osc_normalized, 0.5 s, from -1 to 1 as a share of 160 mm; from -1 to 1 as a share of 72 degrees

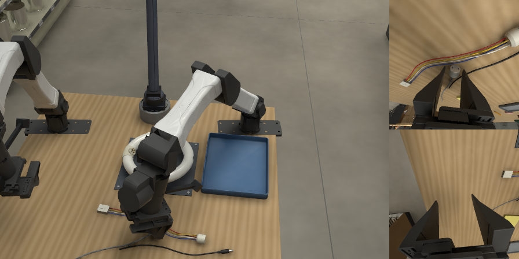R 398 -296 113, -9 5 -99, 1 100 5, 75. L 469 35 18, 12 -23 -97, 90 43 1, 38. Camera 1159 113 933, -76 1 -65, 1 100 1

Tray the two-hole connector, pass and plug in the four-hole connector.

[0.000, 0.000, 0.000, 0.000, 0.000, 0.000, -1.00, 0.013, -0.009, -0.010, -0.001, -0.003, -0.001, 0.53]
